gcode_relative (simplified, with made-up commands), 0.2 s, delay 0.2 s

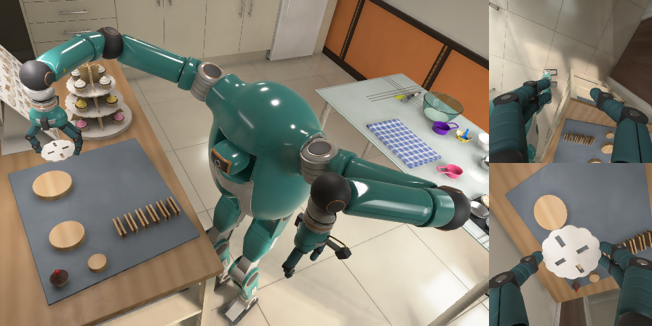R 519 -322 234, 0 0 -100, -82 58 0, 83, tips 0 -50 146, 12 50 146, -12 50 146. L 294 381 283, 0 1 -100, 100 1 0, 60, tips 0 39 145, 12 -38 147, -12 -38 146. Base. Camera 755 531 981, -58 -45 -69, -70 70 13

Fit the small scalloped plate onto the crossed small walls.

T1 G91 G1 X-10.0 Y-47.2 Z9.5 A-0.3 B0.0 C0.9 S68.4
